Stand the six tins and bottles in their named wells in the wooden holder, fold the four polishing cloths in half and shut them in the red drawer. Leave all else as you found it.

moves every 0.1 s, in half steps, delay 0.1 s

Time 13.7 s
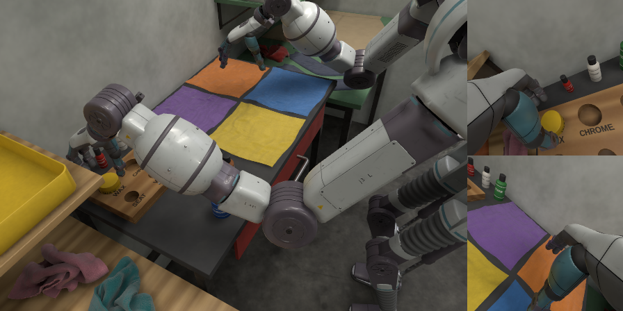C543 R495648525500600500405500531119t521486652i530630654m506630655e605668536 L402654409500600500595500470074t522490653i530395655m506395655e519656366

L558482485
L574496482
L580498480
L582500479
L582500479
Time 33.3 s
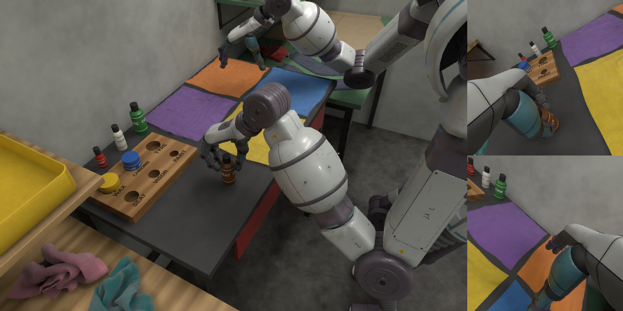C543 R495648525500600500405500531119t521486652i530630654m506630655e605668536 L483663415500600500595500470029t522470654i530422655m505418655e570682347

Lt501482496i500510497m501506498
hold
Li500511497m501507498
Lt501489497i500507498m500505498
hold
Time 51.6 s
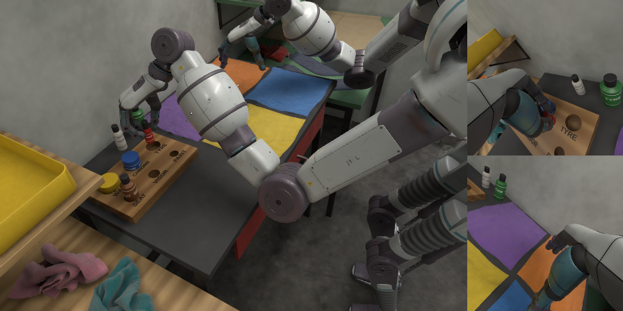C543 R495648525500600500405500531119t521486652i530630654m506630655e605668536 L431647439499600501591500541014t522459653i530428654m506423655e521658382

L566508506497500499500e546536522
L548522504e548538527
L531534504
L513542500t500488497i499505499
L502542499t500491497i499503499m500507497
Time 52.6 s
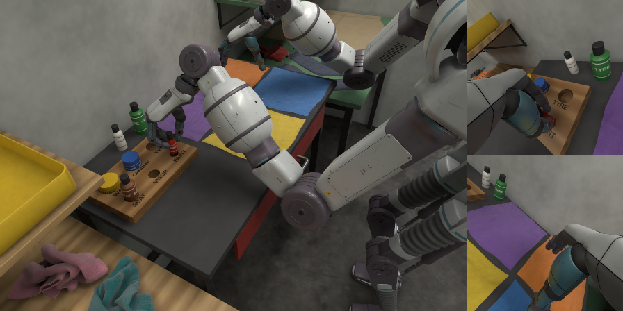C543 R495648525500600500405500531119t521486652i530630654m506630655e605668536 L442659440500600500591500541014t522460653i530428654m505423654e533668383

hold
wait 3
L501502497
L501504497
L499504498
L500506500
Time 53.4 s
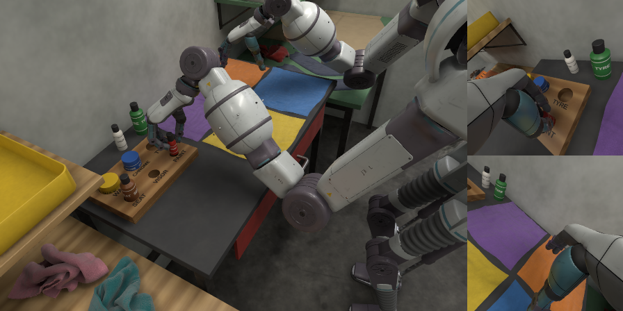C543 R495648525500600500405500531119t521486652i530630654m506630655e605668536 L442660439500600500591500541014t522460653i530428654m505423654e534668383

L500508500
L500512500t499490498
L500512500
L500512500
L500510500
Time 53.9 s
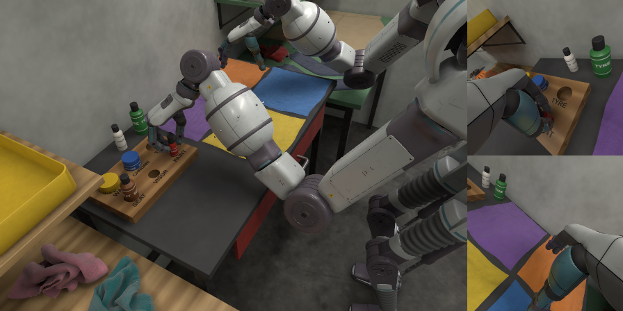C543 R495648525500600500405500531119t521486652i530630654m506630655e605668536 L442662439500600500591500541014t522460653i530428654m505423654e536669383

L500510500
L500510500
L500512500
L500512500
L500510500
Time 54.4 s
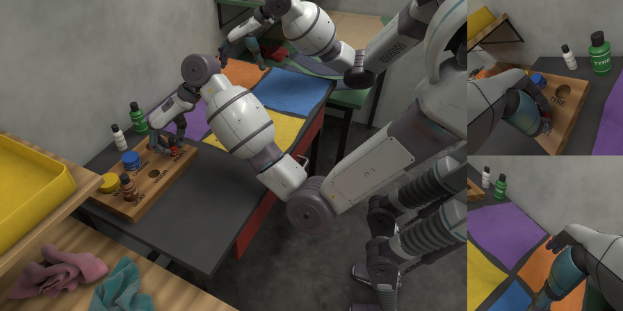C543 R495648525500600500405500531119t521486652i530630654m506630655e605668536 L442665439500600500591500541014t522460653i530428654m505423654e537670382

hold
L500500500t499488496i500504499
Lt499487496i500505499m501507497
hold
Lt499488497m501508497
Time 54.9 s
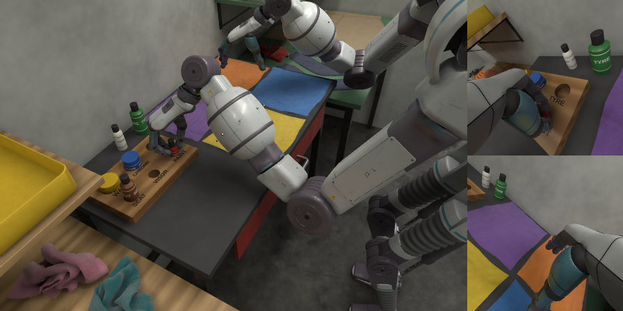C543 R495649525500600500405500531119t521486652i530630654m506630655e605668536 L442666439500600500591500541014t522459653i530428654m506423654e537670382

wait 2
Lt499489497m500507498
Lt500495499i500502500m500503499
Lt500501500i500499500m501500500
Lm500499500
Li500499500
Lt500501500i500499500m500499500
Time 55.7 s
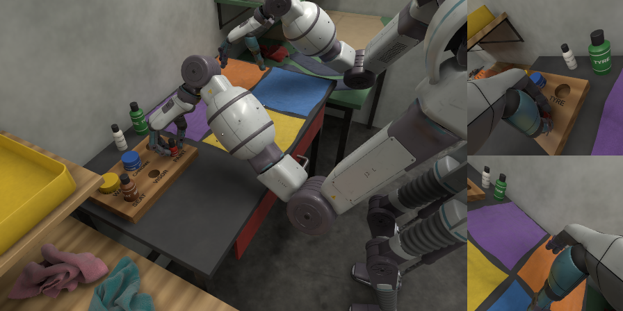C543 R495648525500600500405500531119t521486652i530630654m506630655e605668536 L442665439500600500591500541017t521462654i530427654m506421655e537670382

Lt500502500i500497500m500498500
Lt500506500i500492500m500494500
Lt500508499i500488500m500491499
Lt500509500i500487500m500490500
Lm500494500
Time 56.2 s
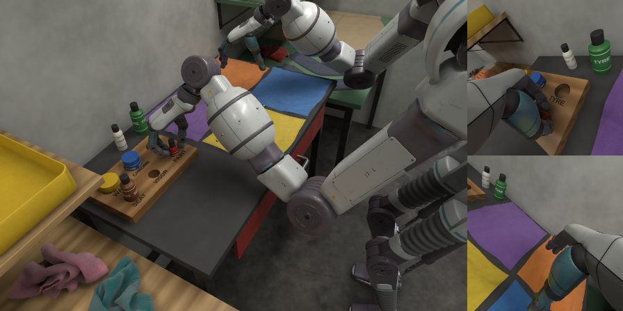C543 R495648525500600500405500531119t521486652i530630654m506630655e605668536 L442666439500600500591500541029t521467653i530419654m506415654e537670382

Lm500498500
Lm500501500
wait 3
L500496500t500502499i500498500m500498500
L500490500t500503499i500497500m500497500
L500482500t500503500
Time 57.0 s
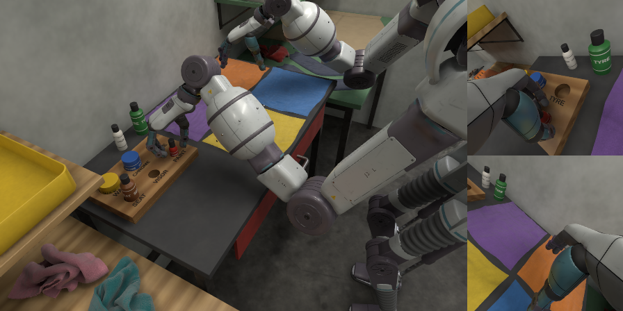C543 R495648525500600500405500531119t521486652i530630654m506630655e605668536 L442665439500600500591500541044t521474653i530410654m506410654e537670382

L500474500
L500464500
L500454500
L500444500
L498436501502500499500
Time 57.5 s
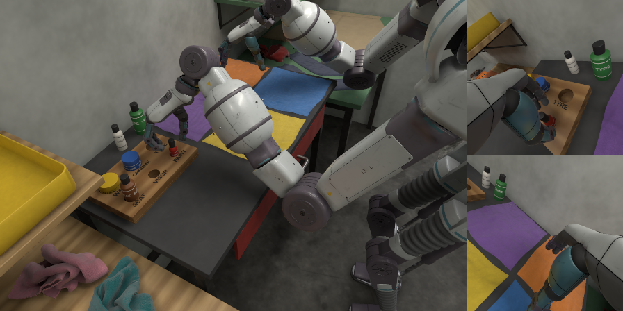C543 R495648525500600500405500531119t521486652i530630654m506630655e605668536 L442658439500600500591500541048t521476653i530408654m506408654e534668384

L494434502e483480547
L485444505500498500500e496484572
L469464515500496500500e490478567
L451482522498494501500
L436492523498492501500
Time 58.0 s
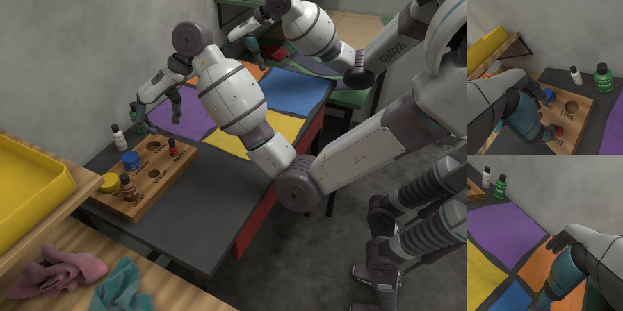C543 R496648526500600500405500531119t521486652i530630654m506630655e605668536 L437643441500600501590500543048t521476653i530408654m506408654e528661398

L430498525500492500500
L431498527500492500500
L433498526501492502500e464458524
L433496526501492502500e455452504
L431498527501492502500e451448499
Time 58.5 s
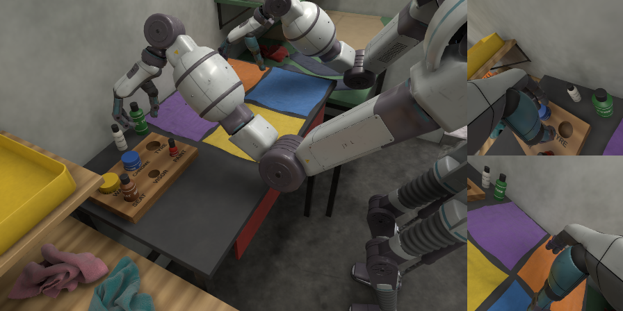C543 R495648526500600500405500531119t521486652i530630654m506630655e605668536 L420642448501600500587499550048t521476653i530408654m506408654e518650404

L430498525501492502500e457448511
L433500526501492502500e466450523
L437504527501492502500e467450514
L445510524501494502500e467454501
L459522515e480472497
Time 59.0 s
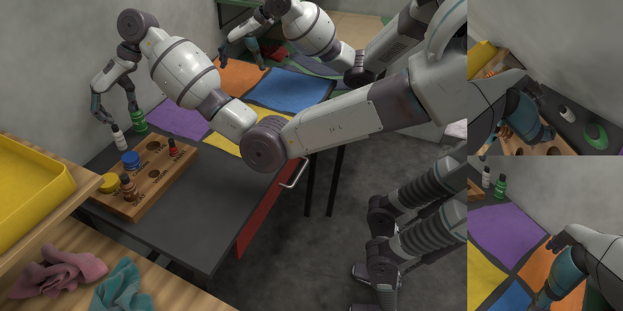C543 R495648526500600500405500531119t521486652i530630654m506630655e605668536 L403642454501600500583499556048t521476653i530408654m506408654e507636407

L471532508503498503500e493492498
L485534505
L491530505501500502500
L495520504
L496512501
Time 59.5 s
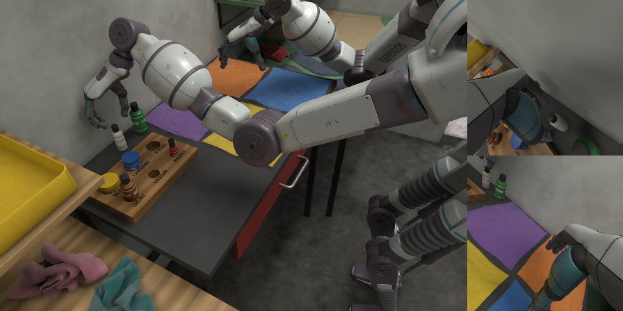C543 R495648525500600500405500531119t521486652i530630654m506630655e605668536 L397649457500600500582500557048t521476653i530408654m506408654e507635407

L498508501
hold
hold
hold
L500502500
L499504498
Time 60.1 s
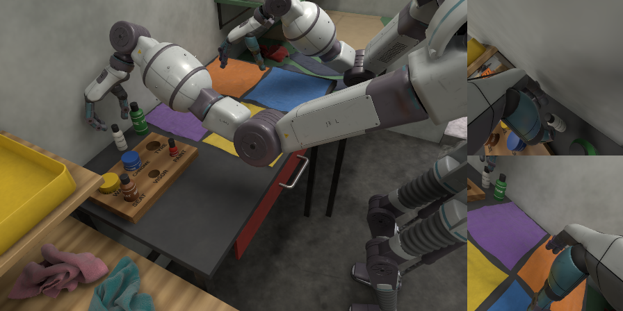C543 R495648525500600500405500531119t521486652i530630654m506630655e605668536 L397651457500600500583500556048t521476653i530408654m506408654e507635407

L499508498
L498510501
L498512501
L498512501
L498512501
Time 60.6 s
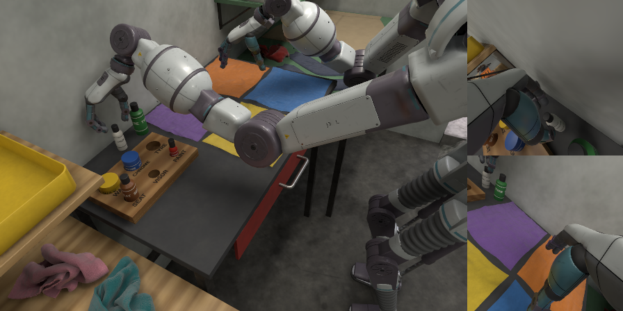C543 R495648525500600500405500531119t521486652i530630654m506630655e605668536 L397653457500600500583500556048t521476653i530408654m506408654e507636407

L498512501500498500500
L500512500
L500514500
L500512500
L498512501
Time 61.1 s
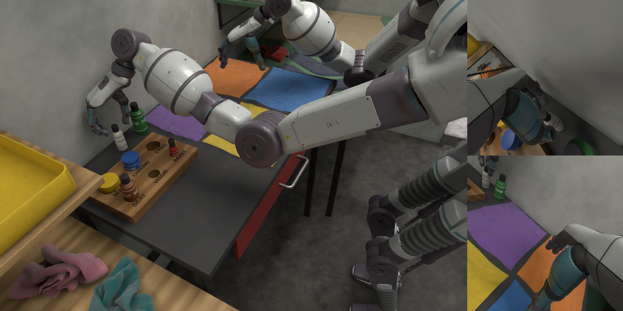C543 R495648525500600500405500531119t521486652i530630654m506630655e605668536 L396656457500600500582500557048t521476653i530408654m506408654e508636407

L498512501
L500514500
L501512502
L500512500
L500512500
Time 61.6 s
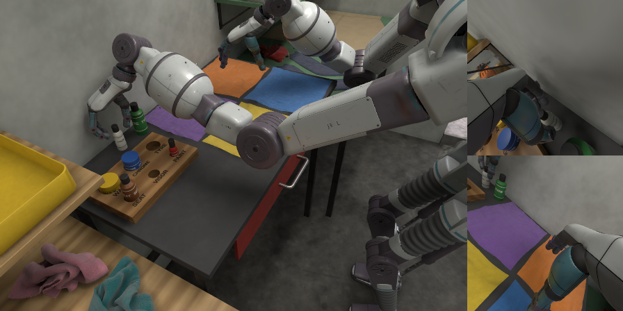C543 R495648525500600500405500531119t521486652i530630654m506630655e605668536 L396659457500600500582500557048t521476653i530408654m506408654e508637407

L500514500
L500512500
L500512500
L500512500
L500510500
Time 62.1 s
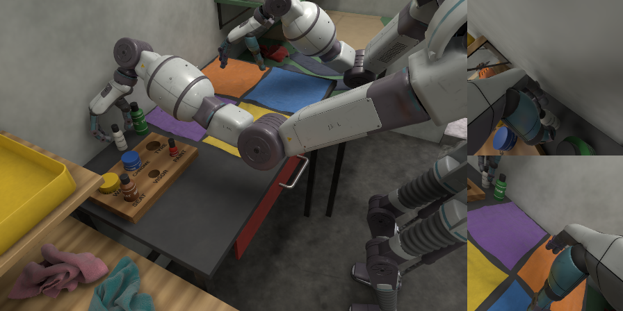C543 R495648525500600500405500531119t521486652i530630654m506630655e605668536 L396662457500600500582500557048t521476653i530408654m506408654e509638407

hold
L500502500
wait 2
Lt500496500i500502500m500502500
Lt500494500i500504500m500505500
Lt500494500i500504500
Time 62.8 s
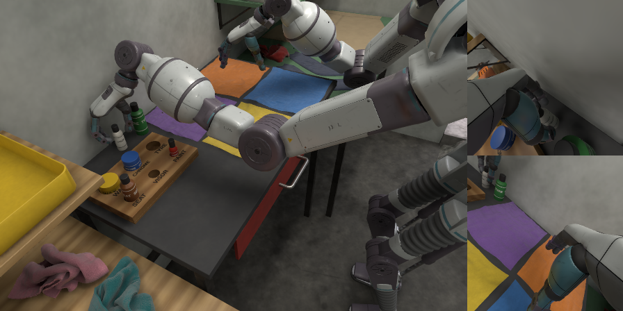C543 R495648525500600500405500531119t521486652i530630654m506630655e605668536 L396664457500600500582500557045t521474653i530409654m506409654e509639407

Lt500495500i500504500m500505500
Lt500496500i500504500m500505500
Lt500496500i500504500m500505500
Lt500496500i500504500m500505500
Lt500496500i500504500m500505500
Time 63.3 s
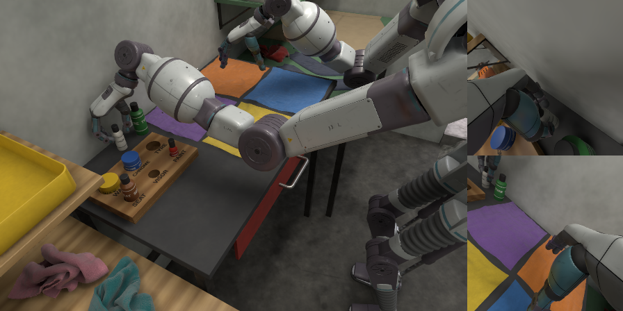C543 R495648525500600500405500531119t521486652i530630654m506630655e605668536 L396663457500600500582500557031t521468653i530415654m506416654e509639407

Lt500496500i500504500m500505500
Lt500500499i500504500m501500500
Li500504500m500499499
Li500504500
Lt500498500i499500500m500501500
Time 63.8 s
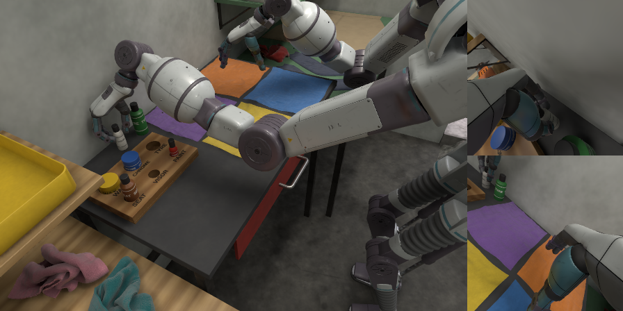C543 R495648525500600500405500531119t521486652i530630654m506630655e605668536 L396663457500600500582500557026t521466653i530421655m506419654e509639407

Lt501493499i500502499m500503500
Lt501492499
Li500504499
Lt500492499m500503499
Lt500492498i500505499m500504499
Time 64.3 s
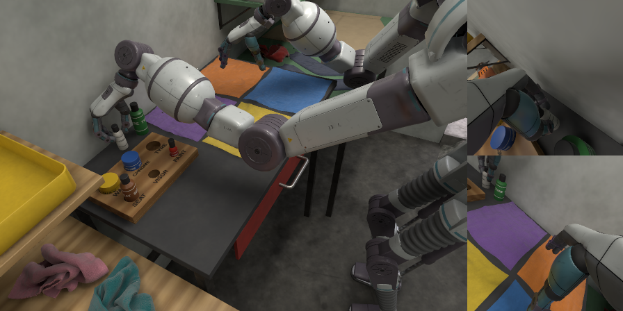C543 R495648525500600500405500531119t521486652i530630654m506630655e605668536 L396663457500600500582500557023t522464653i530422654m506420655e509639407

Lt500491498
Lt500490497i500507498m500505498
hold
hold
L500496500t501489497m501505498
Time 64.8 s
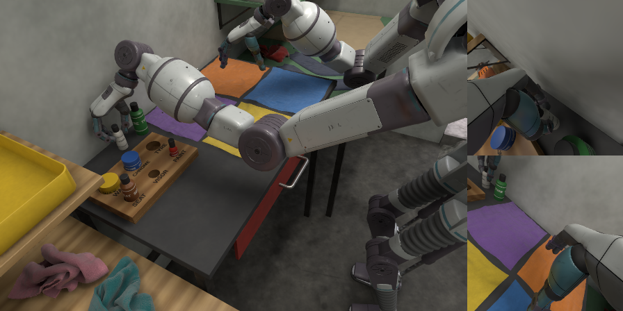C543 R495648525500600500405500531119t521486652i530630654m506630655e605668536 L396663457500600500582500557021t521463653i530423654m505420654e509639407

L500490500
L500482500
L500474500i499507498
L500464500t500488497m500506498
L502456499t500487497i499508498
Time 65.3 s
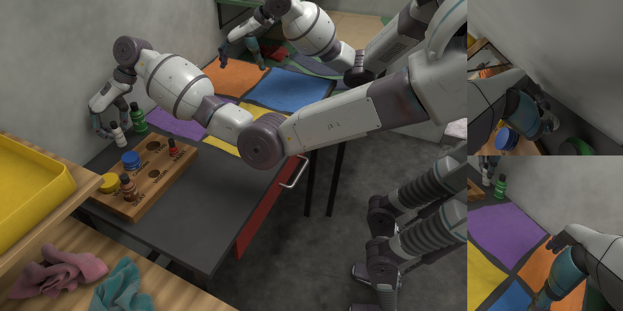C543 R495648525500600500405500531119t521486652i530630654m506630655e605668536 L396658457500600500582500557021t522463653i530423654m506420654e508637408

L502446499
L502438499t501487497
L507436495499502498500
L514444486
L527464469e499514473
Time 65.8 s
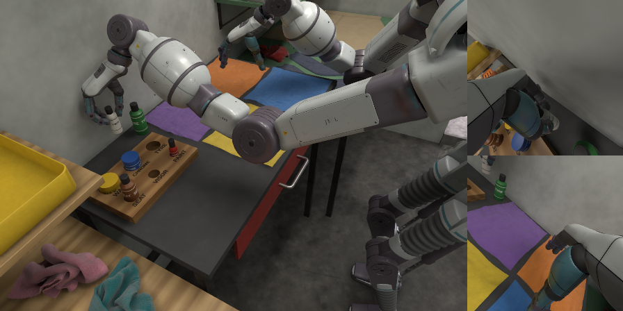C543 R495648526500600500405500531119t521486652i530630654m506630655e605668536 L397645456500600500583500556021t521463653i530423654m505421654e506633408

L539484454e508534459
L545498443
L547500443
L549500442
L550502444
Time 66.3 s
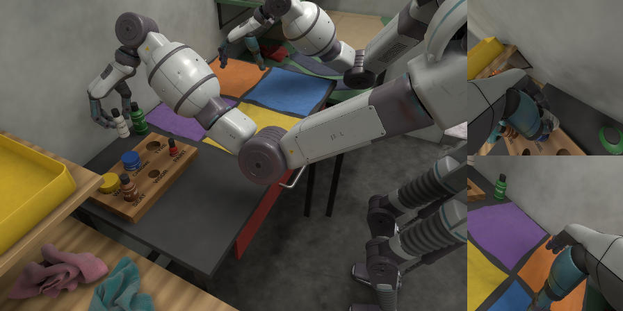C543 R495648525500600500405500531119t521486652i530630654m506630655e605668536 L408641444500600500583500556021t521463653i530423654m505421654e509641399

L550500444
L550502444
L549502442
L549502442e532538471
L548502444497500499500e545542501
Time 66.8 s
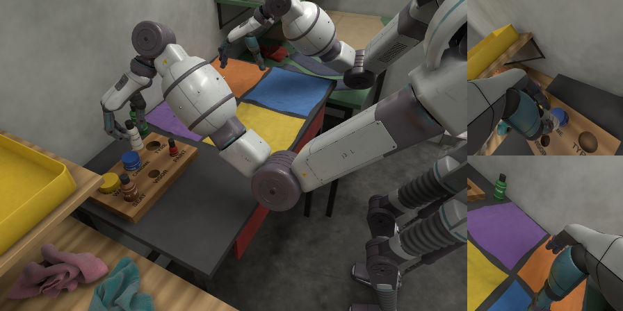C543 R495648525500600500405500531119t521486652i530630654m506630655e605668536 L421641429500600501583500556021t521463653i530423654m505421654e516652388

L545506448e552544520
L535520462e546538509
L523536475
L510546486
L502548493
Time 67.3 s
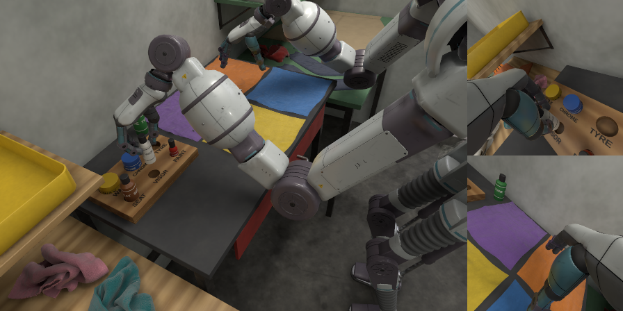C543 R495648525500600500405500531119t521486652i530630654m506630655e605668536 L430647419500600500583500556021t521463653i530423654m505421654e528663387

L500538500
L501528502
L501518502
L500512500
L499508498
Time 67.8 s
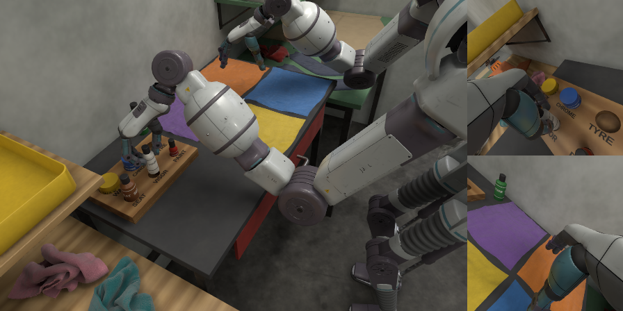C543 R495648525500600500405500531119t521486652i530630654m506630655e605668536 L430654419500600500583500556021t521463653i530423654m505421654e531666386

hold
L500500500
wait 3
L500502500
L499504498
L499506498
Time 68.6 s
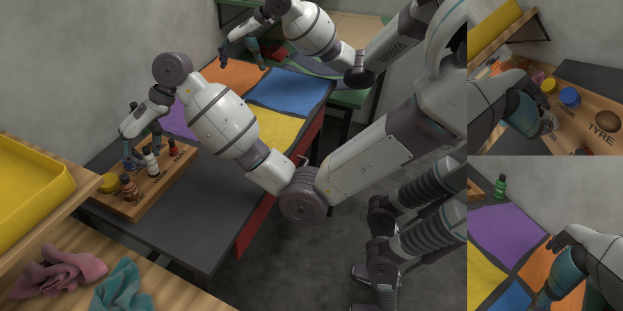C543 R495648525500600500405500531119t521486652i530630654m506630655e605668536 L430655419500600500583500556021t521463653i530423654m505421654e532666386

L499508498t500487497m501506498
L500508500
L500510500
L500510500
L500512500
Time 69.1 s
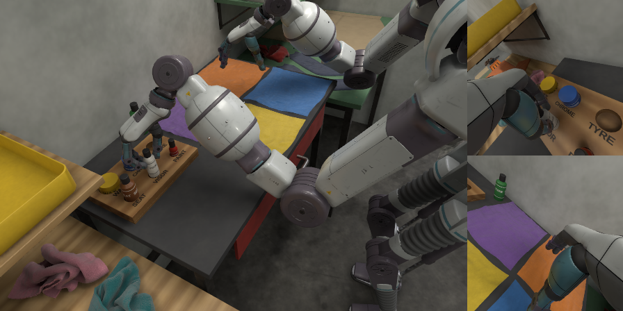C543 R495648525500600500405500531119t521486652i530630654m506630655e605668536 L430657419501600500583500556021t521463653i530423654m506421654e533667386

L500510500
L500512500
L500512500
L500512500
L500512500
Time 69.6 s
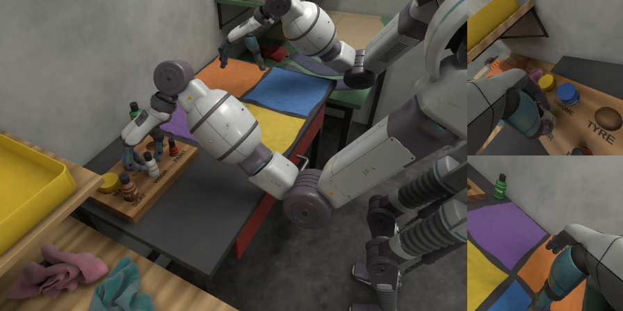C543 R495648525500600500405500531119t521486652i530630654m506630655e605668536 L429660419501600500583500556021t521463653i530423654m506421654e534668386

L500512500
L500510500
L500500500
hold
hold
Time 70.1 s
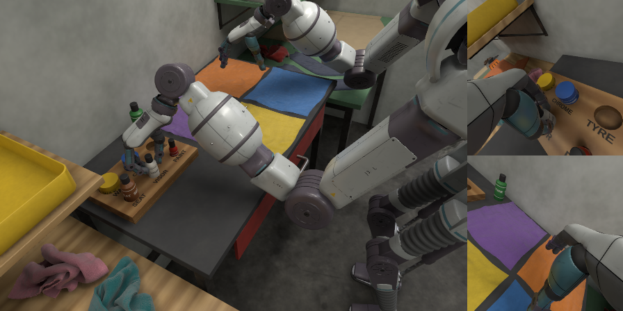C543 R495648525500600500405500531119t521486652i530630654m506630655e605668536 L430661419500600500583500556021t521464653i530423654m506421654e535669385

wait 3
Lt500490497i500505498m500505498
Lt500497499i500502499m500502499
Lt500501500i500499500m500499500
hold
Li500499500m500499500
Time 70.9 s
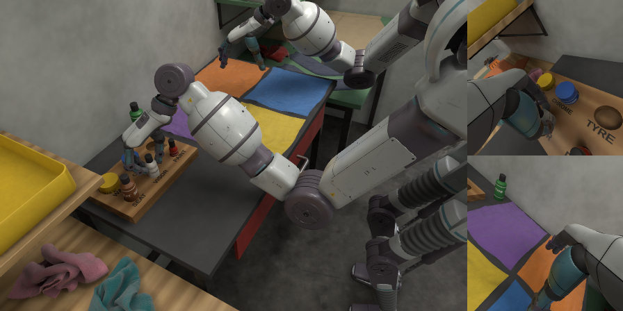C543 R495648525500600500405500531119t521486652i530630654m506630655e605668536 L429661419500600500583500556024t521466653i530422654m505419654e535668386

Lt500501500i500499500m500499500
Lt500503500i500497500m500497500
Lt500507500i500491500m500493500
Lt500508500i500490500m500491500
Lm500494500
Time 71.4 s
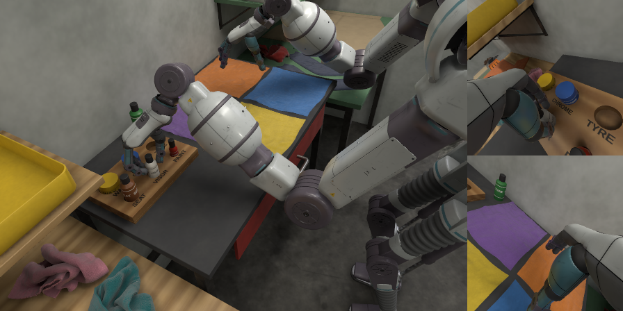C543 R495648525500600500405500531119t521486652i530630654m506630655e605668536 L429661419500600500583500556035t521470653i530416654m505414654e535669386

Lt501502500
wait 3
L500496500t500503500i500496500m500497500
L500492500t500507500i500493500m500494500
L500484500t500508500i500492500m500493500
L500478500
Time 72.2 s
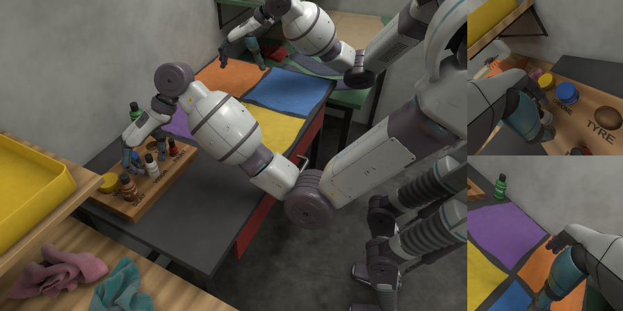C543 R495648525500600500405500531119t521486652i530630654m506630655e605668536 L429660419500600500583500556052t521478653i530406654m505405655e534668386

L500468500501498502500
L502460499
L502448499
L500440500
L499436503
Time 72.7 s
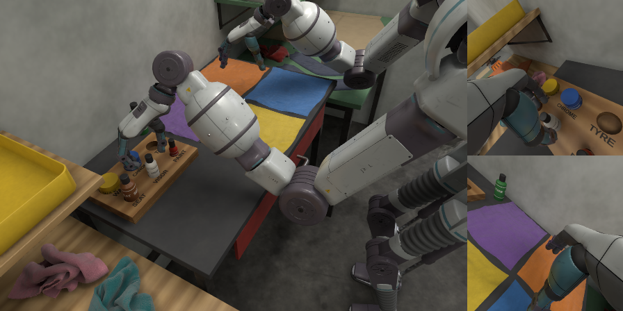C543 R495648525500600500405500531119t521486652i530630654m506630655e605668536 L430650419499600500582500557059t521482653i530402654m505402655e529664388

L498436507e472472529
L493450522e480474544
L488468543
L481486558500500500500
L477496566
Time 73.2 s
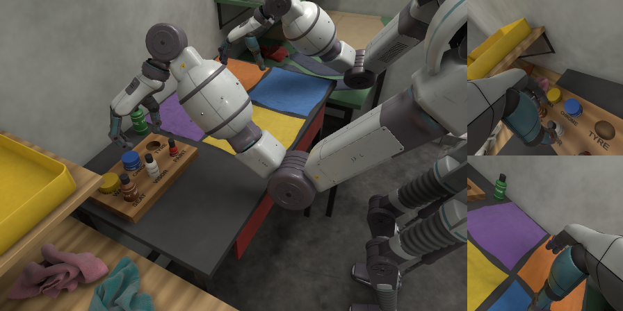C543 R495648525500600500405500531119t521486652i530630654m506630655e605668536 L428638425500600500582500557059t521482653i530402654m505402655e524657397

L476500568e482474532
L479500571e473470514
L476498570e474468516
L476498568e472466517
L476500570e471464515
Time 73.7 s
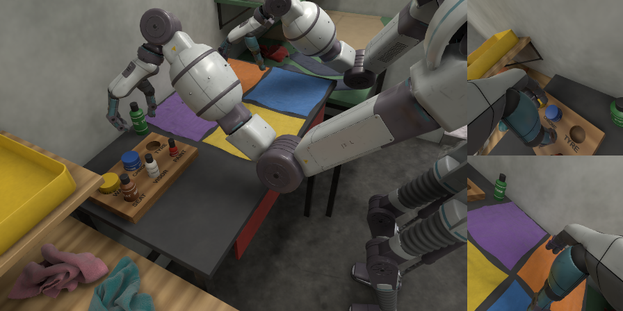C543 R495648525500600501405500531119t521486652i530630654m506630655e605668536 L422637442500600500582500557059t521482653i530402654m505402655e517649404

L478500568e475464520
L478498569e473460518
L478498569e471458519
L476498568e467454514
L478500568e466450512
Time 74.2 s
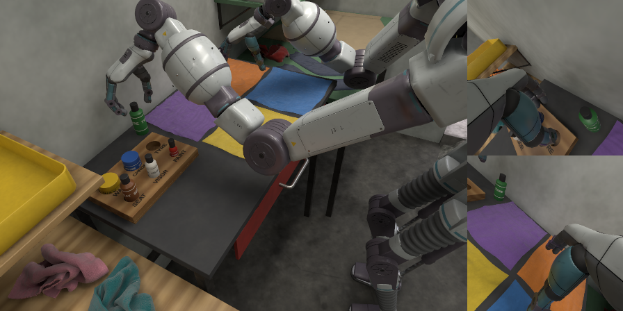C543 R495649525500600501405500531119t521486652i530630654m506630655e605668536 L416637460500600499582501557059t521482653i530402654m505402655e510638408

L479502561e469452509
L481508554e475458507
L484518538e481472500
L487526524e492486501
L490528514e501498502
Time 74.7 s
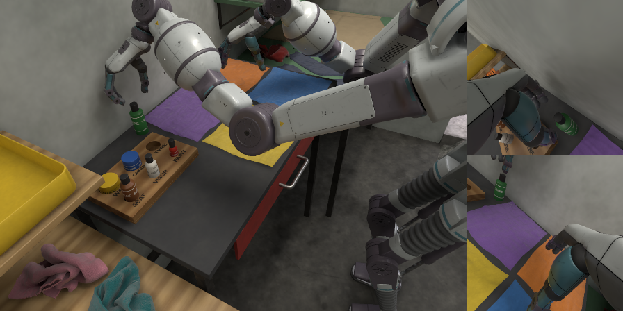C543 R495649526500600500405500531119t521486652i530630654m506630655e605668536 L411640474499600499582501557059t521482653i530402654m505402655e504629410

L493522511e504502505
L496516506502500499500
L498510505
L499504503
hold
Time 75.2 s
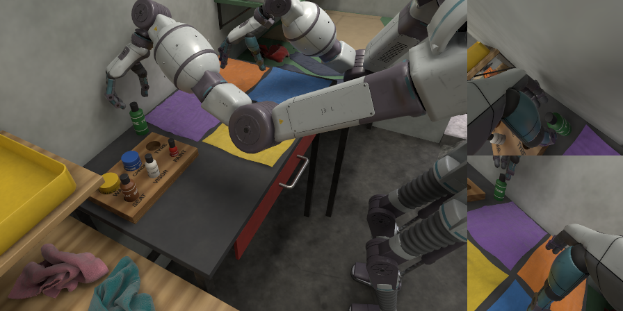C543 R495648525500600500405500531119t521486652i530630654m506630655e605668536 L409644476500600500582500557059t521482653i530402654m505402655e505629411

hold
hold
L500502500
L498506501
L498510501
L498512501
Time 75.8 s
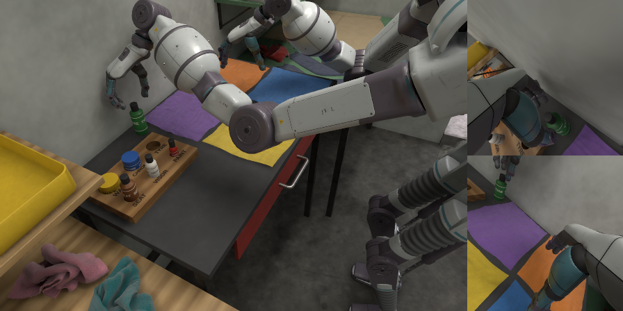C543 R495648525500600500405500531119t521486652i530630654m506630655e605668536 L409645476500600500582500557059t521482653i530402654m505402655e505629411

L499512503
L499512503
L501512502
L500512500
L500512500
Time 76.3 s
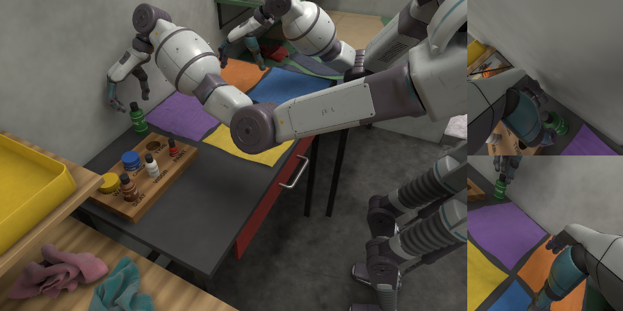C543 R495648525500600500405500531119t521486652i530630654m506630655e605668536 L409649476500600500582500557059t521482653i530402654m505402655e506631411

L498512501
L500512500
L500512500
L500512500
L498512501
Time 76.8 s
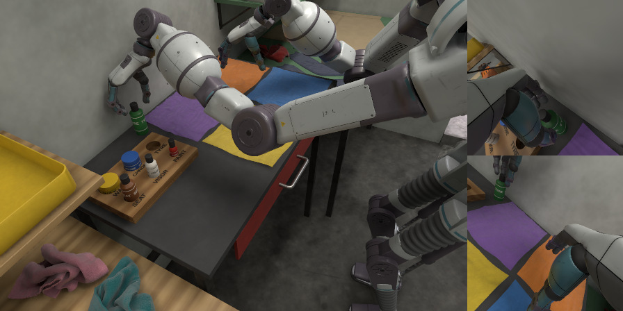C543 R495648525500600500405500531119t521486652i530630654m506630655e605668536 L409652476500600500582500557059t521482653i530402654m505402655e506632411

L498512501
L500512500
L500512500
L500512500
L500512500
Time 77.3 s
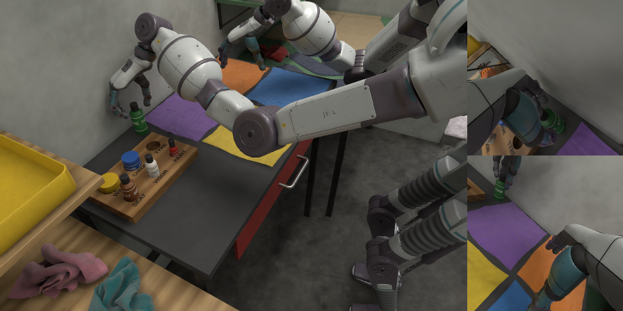C543 R495648525500600500405500531119t521486652i530630654m506630655e605668536 L408655476500600500582500557059t521482653i530402654m505402655e507633411

L500512500
L500512500
L500512500
L500512500
L500512500
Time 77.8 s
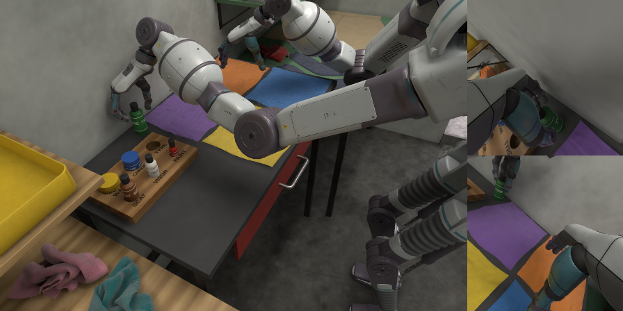C543 R495648525500600500405500531119t521486652i530630654m506630655e605668536 L408658476500600500582500557059t521482653i530402654m505402655e508634411

L500512500
L500510500
L500508500
hold
hold
